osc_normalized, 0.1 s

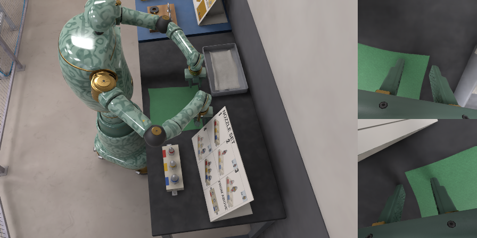R 494 -298 26, -1 0 -100, -99 14 1, 42. L 500 -60 27, 0 -2 -100, 100 -5 0, 42. Base. Camera 352 -1054 1402, 2 50 -87, 99 -12 -4

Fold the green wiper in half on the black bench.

[-0.006, -0.012, -0.012, 0.000, 0.000, 0.000, 0.23, 0.013, 0.000, -0.031, 0.000, 0.000, 0.000, 0.24, 0.000, 0.000, 0.000]
